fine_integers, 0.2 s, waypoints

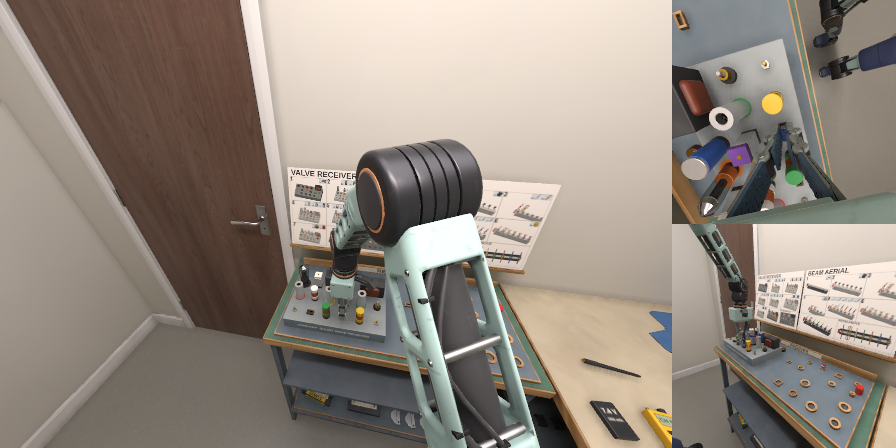R 447 210 88, 0 0 -100, -100 0 0, 9. Base. Camera 8 152 713, 82 15 -55, 18 -98 0
44742,20981,8817,22210,-22201,-20,867,0,0,0

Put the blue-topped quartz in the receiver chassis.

44769,20883,8914,22213,-22203,-18,2367,-12,-13,0
